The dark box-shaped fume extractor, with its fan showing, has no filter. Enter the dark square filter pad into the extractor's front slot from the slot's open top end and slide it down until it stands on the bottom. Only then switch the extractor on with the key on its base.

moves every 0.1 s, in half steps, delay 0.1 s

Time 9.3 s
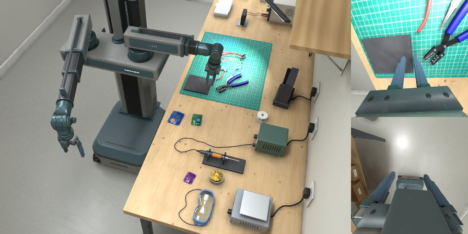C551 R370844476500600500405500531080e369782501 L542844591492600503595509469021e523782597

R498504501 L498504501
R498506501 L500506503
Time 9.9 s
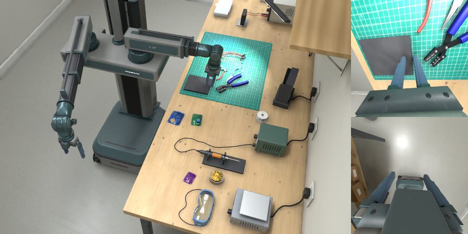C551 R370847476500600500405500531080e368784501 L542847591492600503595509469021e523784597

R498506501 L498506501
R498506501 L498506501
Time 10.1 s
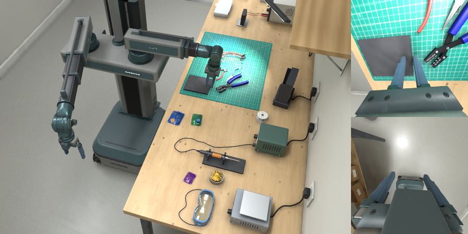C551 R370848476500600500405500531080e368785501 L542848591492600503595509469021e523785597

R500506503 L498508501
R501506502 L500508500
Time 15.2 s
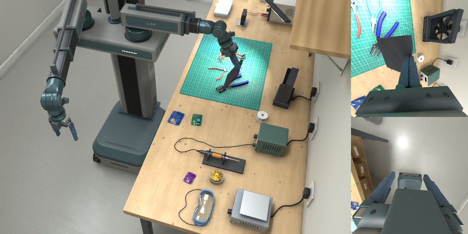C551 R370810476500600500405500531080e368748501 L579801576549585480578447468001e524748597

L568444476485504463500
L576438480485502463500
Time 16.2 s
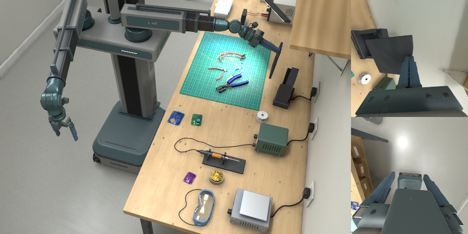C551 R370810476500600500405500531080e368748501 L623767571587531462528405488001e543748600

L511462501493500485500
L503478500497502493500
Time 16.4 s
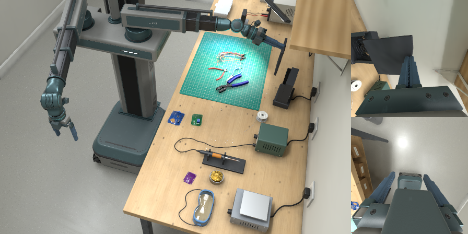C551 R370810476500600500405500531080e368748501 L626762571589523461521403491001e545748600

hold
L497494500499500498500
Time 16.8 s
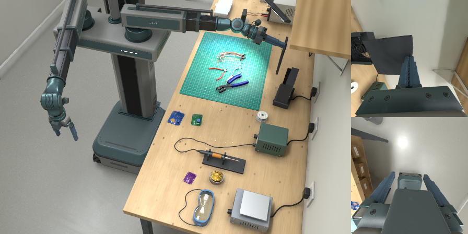C551 R370810476500600500405500531080e368748501 L626761571590521461519402492001e546748601

hold
hold
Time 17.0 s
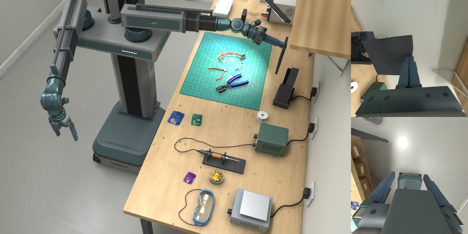C551 R370810476500600500405500531080e368748501 L626761570590521461519402492001e546748600

L497496503
L495494504
hold
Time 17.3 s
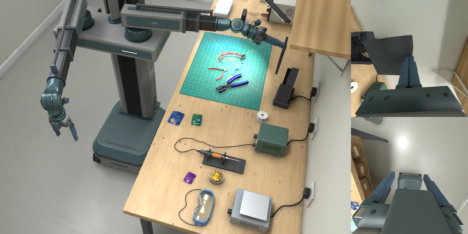C551 R370810476500600500405500531080e368748501 L626761570590521461519402492001e545748600

hold
hold
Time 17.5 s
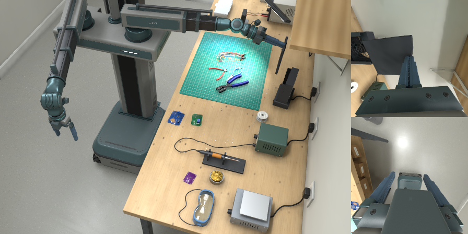C551 R370810476500600500405500531080e368748501 L626761571590520461519402492001e545748601

hold
R498502501 L498500501
R498512501e500516500 L498510501e500516500
R498530501e500530500 L498528501e500530500
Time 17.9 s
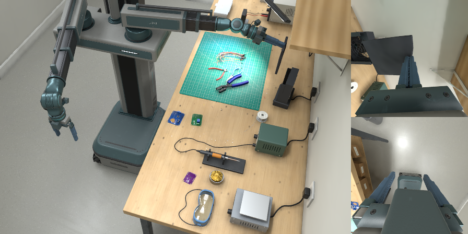C551 R370811476500600500405500531080e368748501 L626761571590520461519402492001e545748601

R498544501e500542500 L497542503e500542500
R498550501e500546500 L497548503e500546500
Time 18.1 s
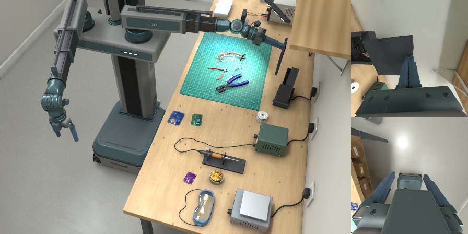C551 R370812476500600500405500531080e368751501 L626763571590520461519402492001e545751601

R497548503e500544500 L498546501e500544500
R497542503e500544500 L498538501e500544500
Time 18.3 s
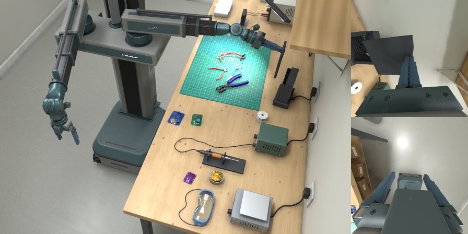C551 R370819476500600500405500531080e368756501 L626769571590521461519402492001e545756601

R498528501e500530500 L498522501e500530500
L497506503
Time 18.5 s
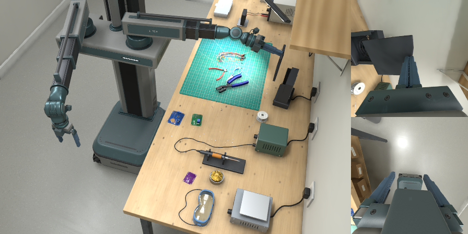C551 R370824476500600500405500531080e368761501 L626774571590521461519402492001e545761601

hold
hold
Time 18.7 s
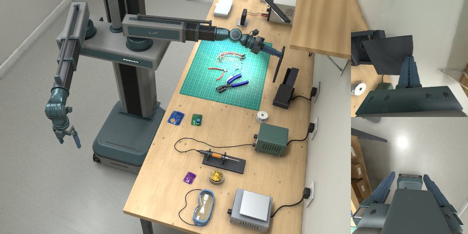C551 R370825476500600500405500531080e368762501 L626775571590520461519402492001e545762601

hold
hold
L510496502502502499500
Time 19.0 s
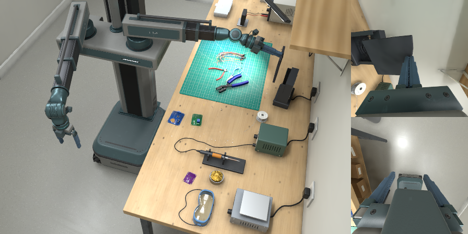C551 R370825476500600500405500531080e368762501 L626775571590520461519402492001e545762601

L521494504503504497500
L529494505503506497500
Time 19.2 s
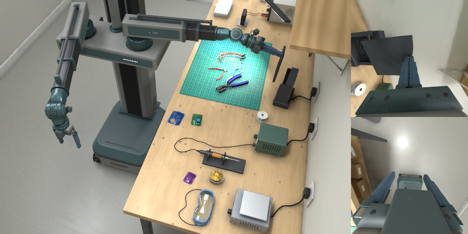C551 R370825476500600500405500531080e368762501 L627775571589520460519402492001e546762601

L529494505502506499500
L527496504502506499500
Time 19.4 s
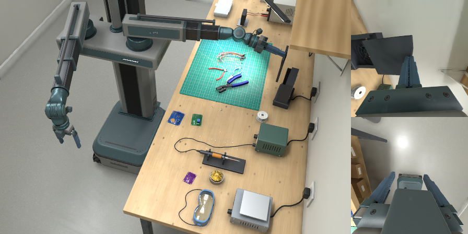C551 R370825476500600500405500531080e368762501 L631775571589520458517402490001e550762602

L525494503503504497500
L526494497
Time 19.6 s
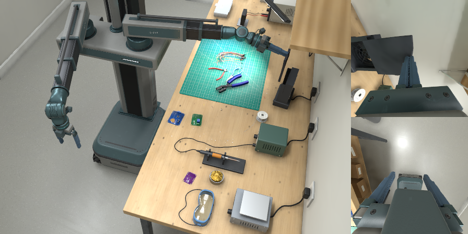C551 R370825476500600500405500531080e368762501 L634775571588520456517402489001e553762603

L527496491
L524498488
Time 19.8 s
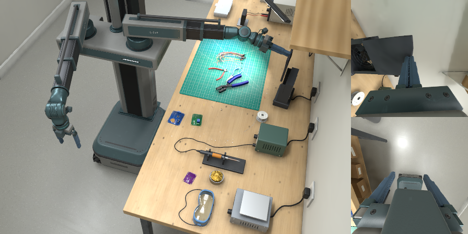C551 R370825476500600500405500531080e368762501 L637775570588520456516402488001e557762603

L520498489
L515496493
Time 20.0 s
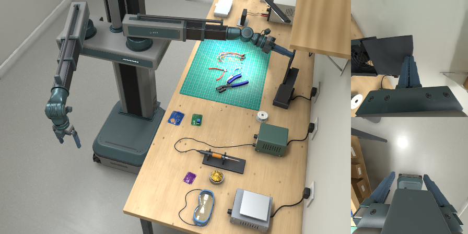C551 R370825476500600500405500531080e368762501 L640775569588520456516402488001e560762601

L512498496
L507498499
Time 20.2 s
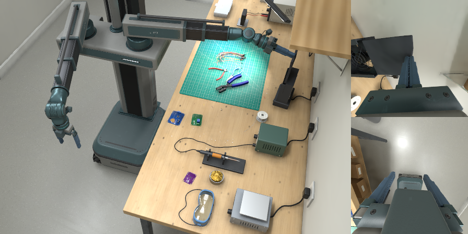C551 R370825476500600500405500531080e368762501 L641775568588520456516402488001e561762600

L501496502500502500500
hold
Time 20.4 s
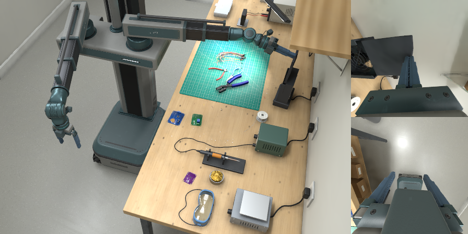C551 R370825476500600500405500531080e368762501 L642775568588520456516402488001e563762600

hold
hold
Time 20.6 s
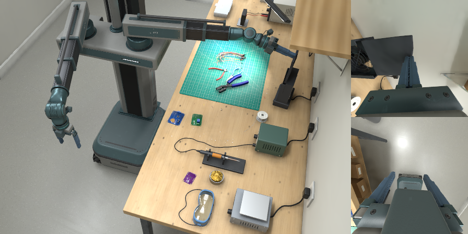C551 R370825476500600500405500531080e368762501 L642775568587520456516402488001e563762600

hold
L497498500
L499500498
L502506499501500504500
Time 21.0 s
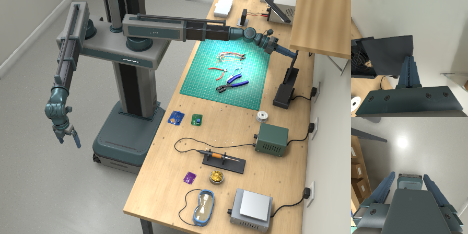C551 R370825476500600500405500531080e368762501 L642775568587520456516402488001e563762600

L504512499502500506500
L506514498503500507500
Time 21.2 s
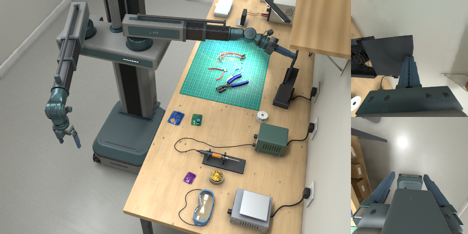C551 R370825476500600500405500531080e368762501 L642776567587522456518402487001e563762600

L506516498503500507500
L497518503505500509500
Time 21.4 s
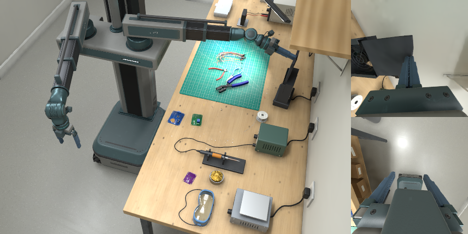C551 R370825476500600500405500531080e368762501 L643778567586525456520403486001e564762599

L487520506506500511500
L482520509506500511500
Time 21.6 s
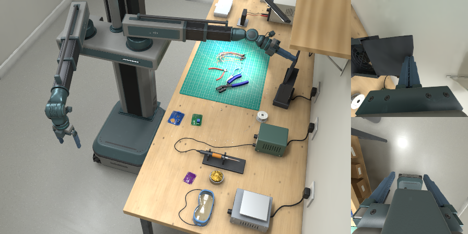C551 R370825476500600500405500531080e368762501 L643780567586528456524404484001e565762599

L483520508505500509500
L491512508503500507500
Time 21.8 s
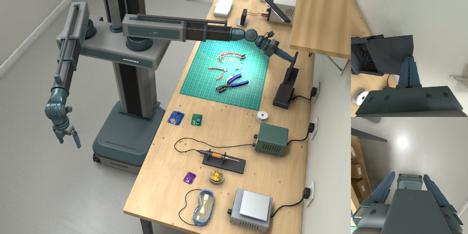C551 R370825476500600500405500531080e368762501 L642783567584532457527405482001e564762599

L495502504
hold
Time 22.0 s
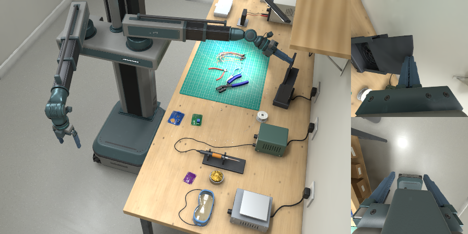C551 R370825476500600500405500531080e368762501 L641784568584535458530406481001e564762600

hold
hold
R498502501 L498500501
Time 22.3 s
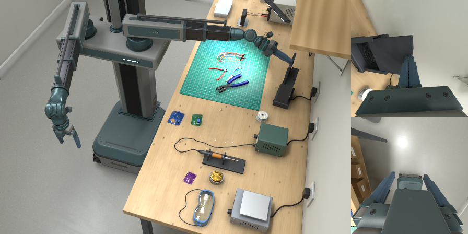C551 R370825476500600500405500531080e368762501 L640785568583535458530406481001e564762600

R498514501e500516500 L498510501e500516500
R498530501e500532500 L498526501e500532500
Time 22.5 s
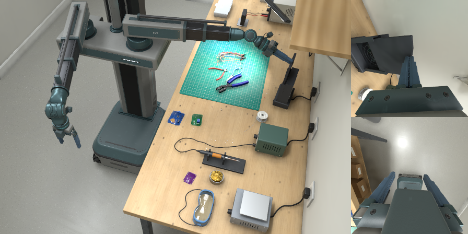C551 R370825476500600500405500531080e368762501 L641785568583535458530407481001e564762600

R498544501e500542500 L498542501e502542499
R498554501e500546500 L498552501e502546499
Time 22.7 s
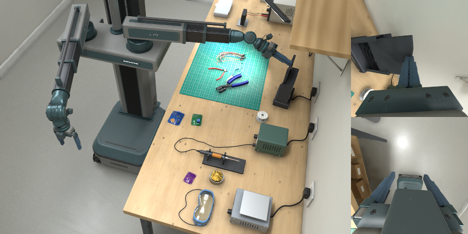C551 R370829476500600500405500531080e368765501 L641789568583535458530406481001e564765600

R498556501e501546502 L497552503e502546499
R500558503e501544502 L497550503e502544499
